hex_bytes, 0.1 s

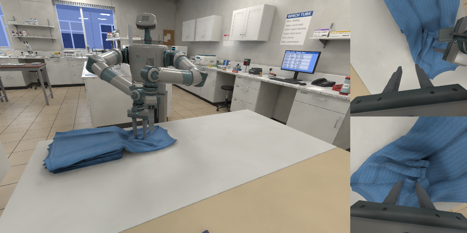R -197 514 926, 0 100 0, -97 0 24, 49. L -107 379 774, 0 100 0, -17 0 99, 46. Base. Camera 555, 1 38 92, 100 -4 0

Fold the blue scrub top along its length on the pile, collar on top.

7FE8028188008008009DD800800800800800800A3A800800800
